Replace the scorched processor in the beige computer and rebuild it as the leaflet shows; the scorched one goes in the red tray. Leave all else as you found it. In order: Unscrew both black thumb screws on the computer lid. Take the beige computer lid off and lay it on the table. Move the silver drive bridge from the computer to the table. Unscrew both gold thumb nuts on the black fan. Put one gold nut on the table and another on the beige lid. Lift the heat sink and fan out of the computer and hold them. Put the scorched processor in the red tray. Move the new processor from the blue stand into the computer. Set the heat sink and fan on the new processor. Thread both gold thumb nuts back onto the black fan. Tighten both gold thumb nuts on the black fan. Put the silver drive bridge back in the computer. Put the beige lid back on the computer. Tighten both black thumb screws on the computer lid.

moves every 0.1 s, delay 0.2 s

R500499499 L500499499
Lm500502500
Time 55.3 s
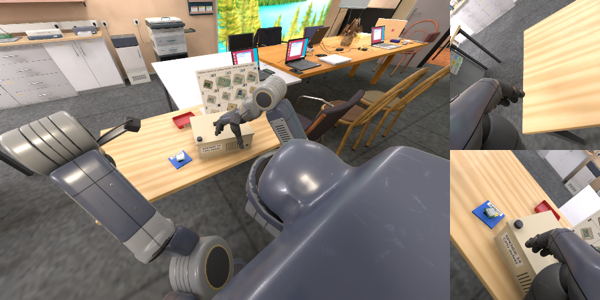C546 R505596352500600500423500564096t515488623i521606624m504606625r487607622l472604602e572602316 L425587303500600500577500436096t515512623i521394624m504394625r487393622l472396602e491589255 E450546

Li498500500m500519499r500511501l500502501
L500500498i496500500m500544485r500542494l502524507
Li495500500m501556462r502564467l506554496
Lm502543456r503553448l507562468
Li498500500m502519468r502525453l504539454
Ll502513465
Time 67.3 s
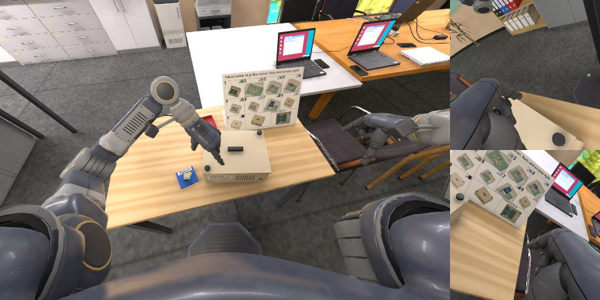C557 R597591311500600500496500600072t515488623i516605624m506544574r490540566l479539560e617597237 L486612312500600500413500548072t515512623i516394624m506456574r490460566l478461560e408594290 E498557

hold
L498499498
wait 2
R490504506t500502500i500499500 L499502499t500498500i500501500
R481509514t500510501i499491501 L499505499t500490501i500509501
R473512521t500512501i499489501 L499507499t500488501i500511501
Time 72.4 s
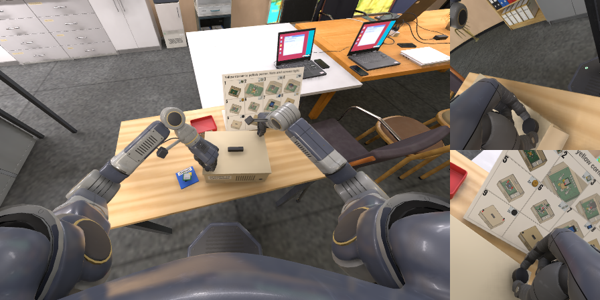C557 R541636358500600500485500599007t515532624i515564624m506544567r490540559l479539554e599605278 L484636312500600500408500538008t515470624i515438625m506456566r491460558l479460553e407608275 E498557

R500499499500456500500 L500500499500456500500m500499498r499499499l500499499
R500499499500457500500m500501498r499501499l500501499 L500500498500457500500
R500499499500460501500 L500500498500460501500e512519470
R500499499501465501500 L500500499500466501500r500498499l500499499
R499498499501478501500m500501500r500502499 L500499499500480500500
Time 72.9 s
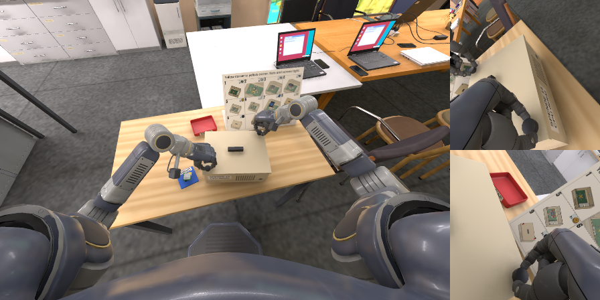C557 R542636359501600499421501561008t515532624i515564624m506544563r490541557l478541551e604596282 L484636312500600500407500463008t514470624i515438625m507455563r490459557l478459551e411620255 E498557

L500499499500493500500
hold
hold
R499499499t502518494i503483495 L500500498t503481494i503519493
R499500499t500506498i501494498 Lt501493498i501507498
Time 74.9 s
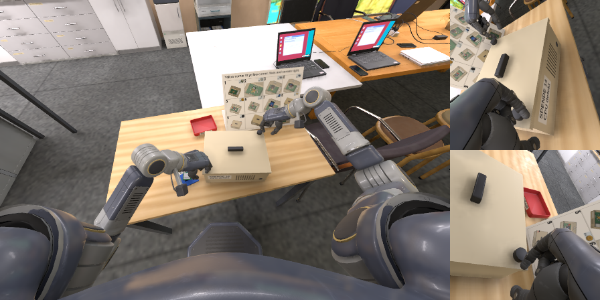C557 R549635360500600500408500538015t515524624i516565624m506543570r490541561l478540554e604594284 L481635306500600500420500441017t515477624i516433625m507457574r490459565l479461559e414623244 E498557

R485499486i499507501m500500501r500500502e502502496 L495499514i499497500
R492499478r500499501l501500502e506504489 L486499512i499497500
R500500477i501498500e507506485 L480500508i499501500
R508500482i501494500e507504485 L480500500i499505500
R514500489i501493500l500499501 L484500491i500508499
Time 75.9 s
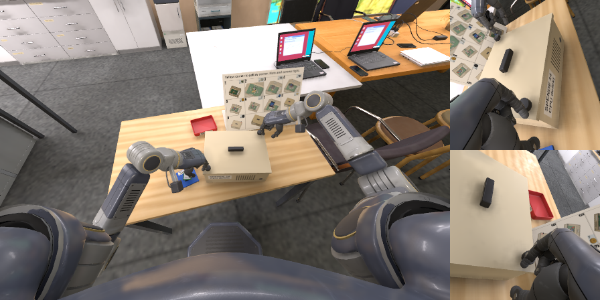C557 R550635356500600500407500538016t515524624i516565625m507543572r490540563l478539558e606595280 L477635306500600500420500440017t515477624i515434624m507457574r490460566l479461559e414624241 E498557

R484499507i499505501 L513500507i499495501
R483499496i499507501 L504500512i500496500
R485499486i499508501 L494499514i499495500
R491500477i500505501e506504489 L485499512
R499501476 L480500508i499500500
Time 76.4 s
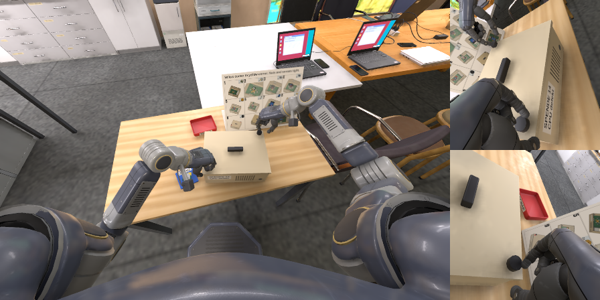C557 R544634359500600501408500539019t515524624i514573625m507543572r490540564l478539558e603595283 L482635309500600499419500441020t515477624i516428625m507457574r490460566l479461559e415624247 E498557

R508501481i501495500 L481500499i500505500
R515500489i501494499 L484500491i501507500
R516499501i501494499 L494500485i501508499
R512499510m500500501 L504499483i501507499
R506500517 L513499484i501504499
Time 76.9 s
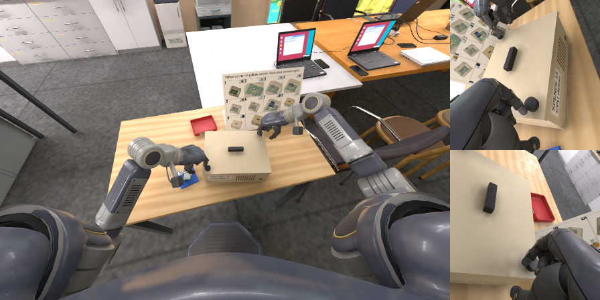C557 R549635352500600500407500538018t515524624i516570625m507543572r490540564l478539558e607596277 L474635309500600500420500440019t515477624i514429625m507457574r490460566l479461559e415624242 E498557

R498500518i499501500 L517500490
R491499515 L517501499i500498501
R483499509i498507501 L514500507i500495501
R478500499e495499507 L508500515i500495501
R476500491i499508502e498500502 L504500519i500496501
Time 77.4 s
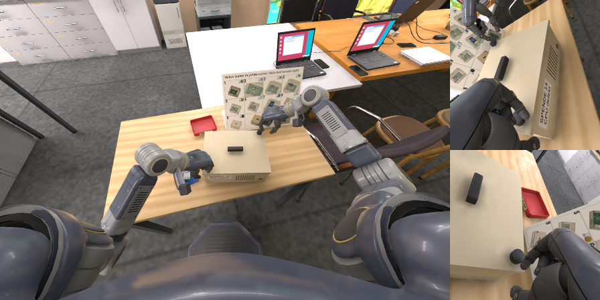C557 R547634361500600500408500538015t515524624i515565624m507543572r490540564l478539558e603594284 L482635307500600499419500441017t515477624i515433625m507457574r490460566l479461559e418625244 E498557

R484501490i500505501 L501500512
R494499496i500501500l501500501
Rt500499501i500498500m500500501r500500501
L500499499
Rm500500502r500500501l500500501
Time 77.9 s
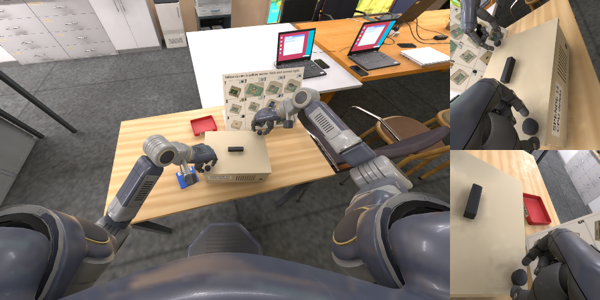C557 R541635359500600500408500538019t515524624i515572626m507543573r490540565l479539559e603594285 L484635312500600500419500441019t515477624i516429626m507457574r490460566l479461559e417624250 E498557

R500500499r500500501 L498500499
R505500497 L494500495
R509500493 L490499493
R508499487 L486499497
R506499482i501497499 L483500502i499503499
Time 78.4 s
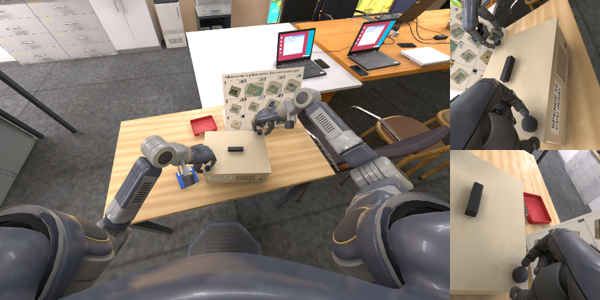C557 R543635357500600500408500538020t515523625i514573626m507543574r490540566l479539560e604595283 L481635311500600500420500441020t515477624i515426626m507457574r490460566l479461559e417625247 E498557

R509500484i501493499 L482500499i500508498
R514500490i501491499 L485500492i500510498
R515499501i500493499 L495499486i501510498
R512499510i500497499 L504500483i501507499
R506499516i500501500 L512500485i501503500
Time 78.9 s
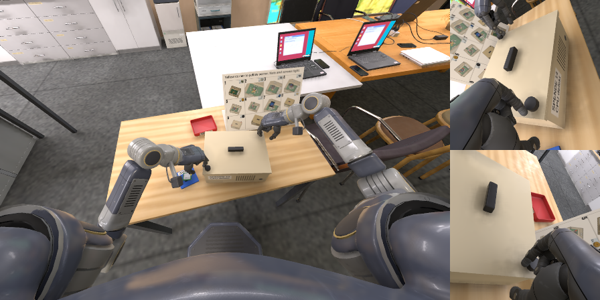C557 R549635353500600500408500538018t515523625i515568625m507543574r490540566l479539560e607596277 L475635309500600500420500440018t515477624i515431624m507457574r490460566l479461559e417625241 E498557

R498499518i500503501 L516500491i500500501
R490499514i499505501e494493516 L516500499i500498501
R484500508i499507501e495495512 L513500507i500496501
R483500497i499508501 L504500512i499495501
R486500486i499508501 L494499514i499494501
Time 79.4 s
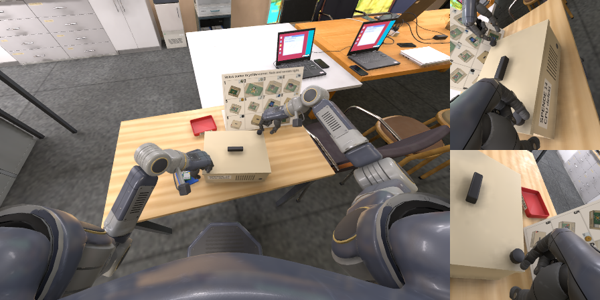C557 R547635361500600500408500538017t515523625i515566625m507543574r490540566l479539560e604593284 L482635307500600499419499441016t515477624i516435625m507457574r490460566l479461559e420626244 E498557

R492500479 L485499512i499495501
R499499478i501498500 L480500508i499500500
R507499482i502494500 L481500500i499505499
R514500489i502492500 L485500491i500508499
R515500500i501491499 L494500485i501508499
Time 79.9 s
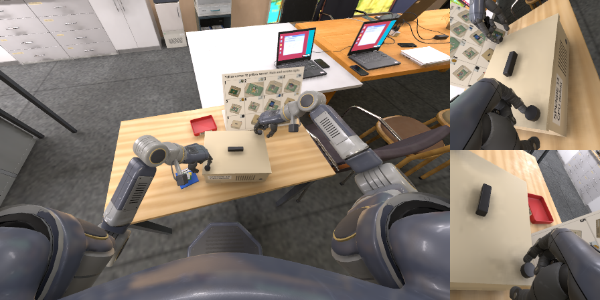C557 R546634353500600500408500538023t515523625i515578626m507543575r490540566l479539560e607596279 L476634311500600500420500441022t515477624i514423626m507457574r490460566l479461559e418625245 E498557

R513499510i500493499 L504500483i501507499
R507499517i499495499 L513500485i501504499
R499500519i499500500 L517500491
R491500515i499503500e493493515 L516500499i500498500
R485500508i498506501e495494511 L513500507i500495501
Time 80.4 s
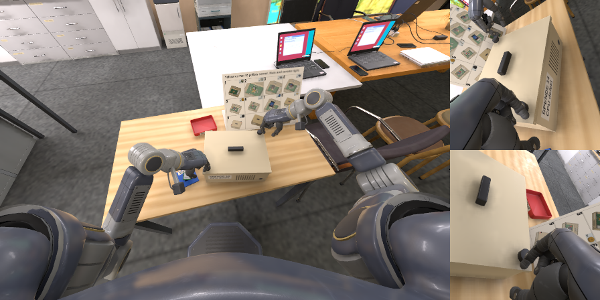C557 R550634359500600500407500538016t515523625i516564624m507543575r490540566l479539560e605594282 L479634306500600500420500441016t515477624i516436624m507457574r490460566l479461559e422627240 E498557

R484500496i498508501 L504500512i499494501
R486500486i499509501 L495500514i499494502
R490500478 L486500512i499495501
R498500475i501498500 L480499507
R508499481i501494500 L480499499i500504500
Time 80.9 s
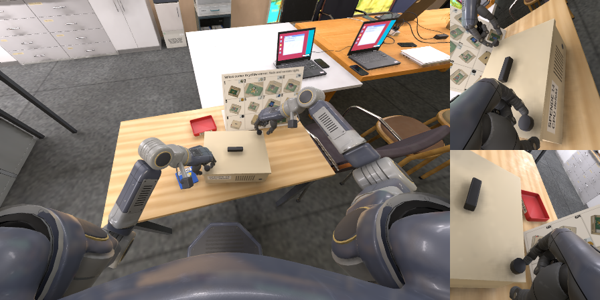C557 R544635356500600500408500538023t515523625i513578625m507543575r490540566l479539560e605595282 L480635311500600499419500441021t515477624i515425626m507457574r490460566l479461559e420626246 E498557

R514499489i501492500 L485500491i500507499
R515500500i501492500 L495500486i500507499
R513500510i500493499 L504500483i501507499
R508500518 L513500484i501505500
R500500519 L517500490
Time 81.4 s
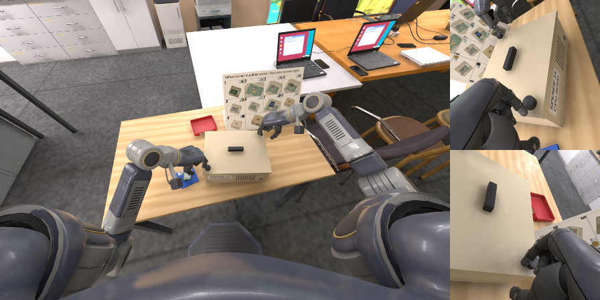C557 R550635354500600500407500538018t515523625i516567625m507543575r490540566l479539560e607596279 L475635308500600500420500440018t515477624i515433625m507457574r490460566l479461559e423627239 E498557

R491500514i499504501 L517500499i500497501
R484500507i499505501e494496511 L514500507i500495501
R479500499i499507501e496498506 L508501515i499494501
R477500492i499508501e497502502 L504501519i499494501
R483500490i500505501e498503500 L501499512i499495500
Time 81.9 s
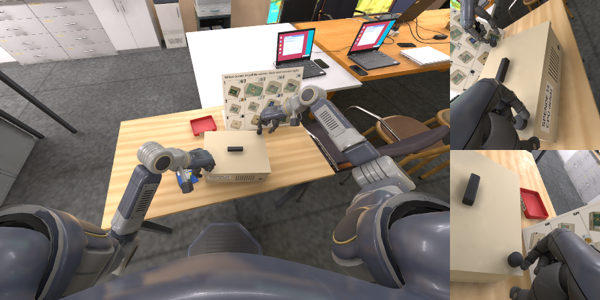C557 R545635361500600500408500539018t515523625i515568625m507543575r490540566l479539560e603593285 L483635309500600499419499441018t515477624i516432625m507457574r490460566l479461559e423628245 E498557

L499499502i500499500
Ri500499500
hold
R500500499
Ri500499500
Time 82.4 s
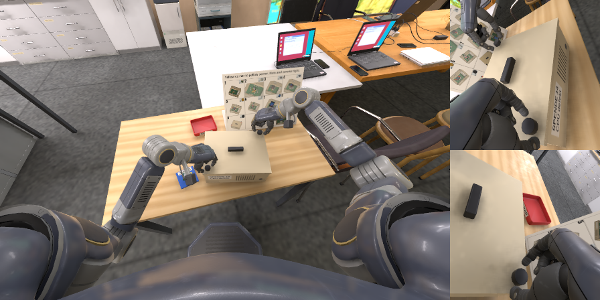C557 R541635359500600500408500538020t515523625i515571626m507543575r490540566l479539560e603594285 L483635312500600500419500441019t515477624i515429626m507457574r490460566l479461559e422626249 E498557

R499500499
R499500499 L500499499
L500499499
hold
hold
R504499497 L494500496
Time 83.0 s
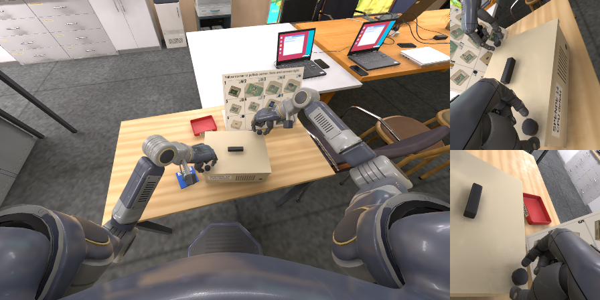C557 R541635359500600500408500538019t515523625i515571626m507543574r490540566l479539560e603594285 L484635312500600500420500441019t515477624i515429626m507457574r490460566l479461559e422626249 E498557

R508498493 L489499493
R507498487 L485499497
R505499482 L483500502i500503499
R509499484i501494499 L482500499i500508499
R514499491i501493499 L485500492i501510498
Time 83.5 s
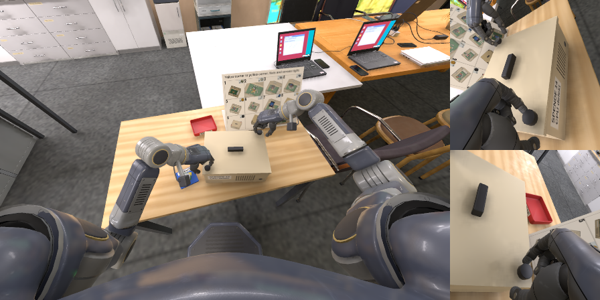C557 R544635354500600500407500538022t515523625i514575626m507543574r490540566l479539560e605596280 L478635312500600500420500441023t515477624i514422626m507457574r490460566l479461559e422627244 E498557

R515499501i501494499 L494500485i501510499
R512499510 L504500483i501506499
R506499517i499500500e497491513 L512500487e516505491
R498500518i499502500e495491517 L515500492e512504498
R491500515i498505501 L515500499i500498500e505502507
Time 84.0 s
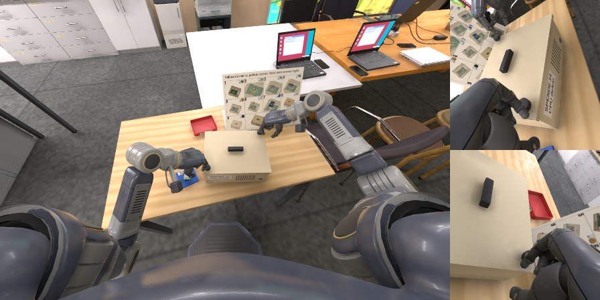C557 R550635356500600500407500538017t515523625i516565624m507543574r490540566l479539560e606595281 L477635306500600500420500441017t515477624i515435624m507457574r490460566l479461559e428629238 E498557

R484499508i499507501 L513500506i500495501
R482499497i499509502 L504500512i499495501
R485500487i499508501 L494500514i499494502
R491500479i500504501 L485500513i498494501
R499499478i501499500 L479500509
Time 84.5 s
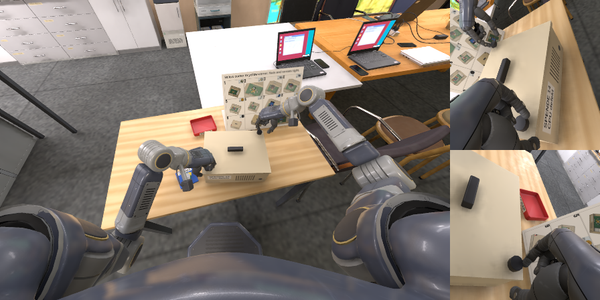C557 R544635359500600500408500538021t515523625i514575626m507543575r490540566l479539560e604594284 L482634309500600499419500441020t515477624i516428626m507457574r490460566l479461559e426628244 E498557

R508500482i502495500 L480500500
R514499489i501494499 L485500492i500508499
R515499500i501493499 L494500486i501507500
R512499510i500494499 L503500483i501507500
R507500518e497491513 L512500485
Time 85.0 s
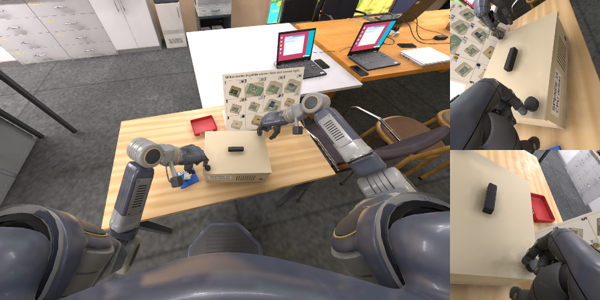C557 R549634353500600500407500537019t515523625i517570625m507543575r490540566l479539560e608596278 L475634308500600500420500440019t515477624i514431625m507457574r490460566l479461559e429629240 E498557

R500500521i498501500 L517500491
R491500516i498504501 L516501500i500498500
R483500508i498506501 L513500507i500495500
R482499497i498508501 L503500512i500494500
R485499487i499508501 L494500514i499493501
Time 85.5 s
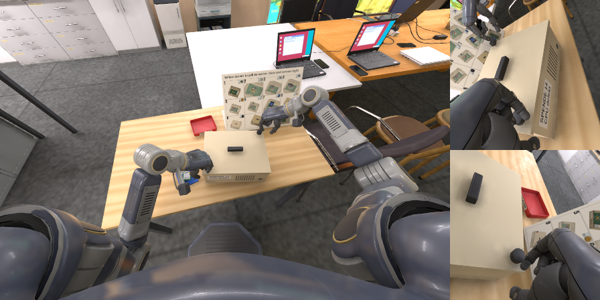C557 R547635361500600500408500538016t515523625i515565624m507543574r490540566l479539560e604593284 L482635307500600499419499441016t515477624i516435625m507457574r490460566l479461559e431630240 E498557

R491500478 L485499513i498495501
R499500477 L480500508
R507499482i501494500 L481500500
R513499490i501493500e508499490 L484500492i501507499
R515499500i501492499 L494500485i501507499
